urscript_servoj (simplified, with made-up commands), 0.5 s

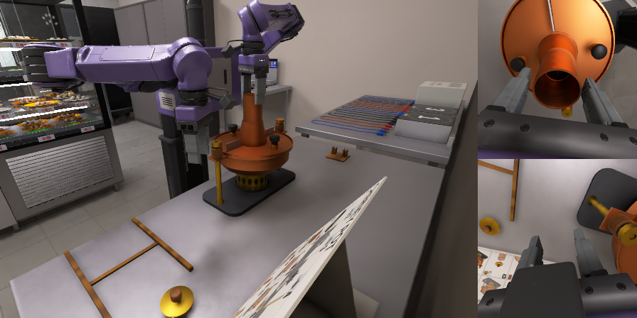R joints 129 77 56 118 -46 -110 -134, 431 -341 221, 1 0 -100, -45 89 0, 47. L joints 124 2 79 87 93 102 -64, 399 -94 314, 0 0 -100, -93 38 0, 72. Torso joints 725. Base. Camera 873 -686 455, -61 67 -41, 75 66 -2
right: servoj([2.2576, 1.3526, 0.9770, 2.0562, -0.7966, -1.9149, -2.3305])
right: rq_move(128)
left: servoj([2.1676, 0.0432, 1.3850, 1.5151, 1.6265, 1.7776, -1.1246])
left: rq_move(59)
set_torso([0.725])
set_base([0.000, 0.000, 0.0000])

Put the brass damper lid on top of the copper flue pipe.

right: servoj([2.1360, 1.3032, 0.9200, 1.7729, -0.9190, -1.7313, -2.4034])
right: rq_move(130)
left: servoj([2.2450, 0.2435, 1.3741, 1.6362, 1.6339, 1.8489, -1.0003])
set_base([0.000, 0.000, 0.0004])
